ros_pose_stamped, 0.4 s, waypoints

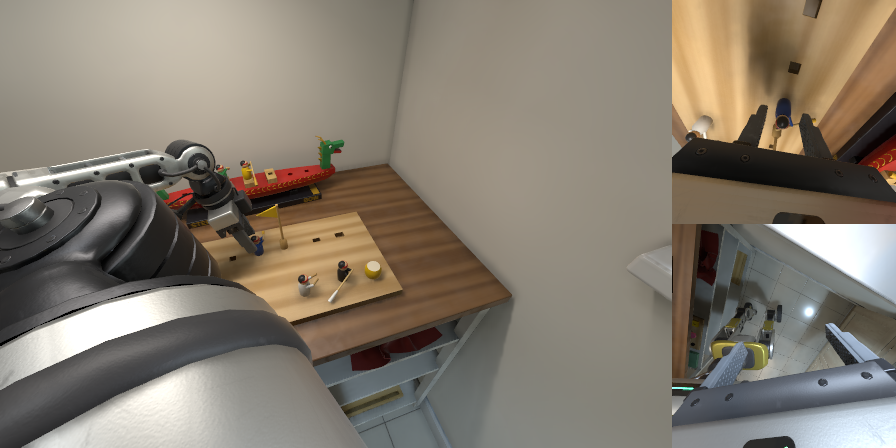R 280 -210 404, 0 0 -100, 30 -95 0, 110. L 199 511 67, 24 -9 -97, 35 94 0, 46. Base. Head 52 42. Camera 92 66 480, 46 59 -66, 78 -62 0
right_pose: {position: {x: 0.2797, y: -0.2102, z: 0.4044}, orientation: {x: 0.989, y: 0.151, z: 0.000, w: 0.001}}
right_gripper: {position: 0.1100}
left_pose: {position: {x: 0.1992, y: 0.5110, z: 0.0673}, orientation: {x: 0.177, y: 0.976, z: -0.024, w: 0.128}}
left_gripper: {position: 0.0457}
base: {forward: 0.0000, left: 0.0000, turn_left: 0.000}
head: {pan: 0.900, tilt: 0.726}

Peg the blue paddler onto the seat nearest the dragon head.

right_pose: {position: {x: 0.2796, y: -0.2102, z: 0.4044}, orientation: {x: 0.989, y: 0.151, z: 0.000, w: 0.001}}
left_pose: {position: {x: 0.2064, y: 0.5080, z: 0.0401}, orientation: {x: 0.178, y: 0.976, z: -0.024, w: 0.127}}
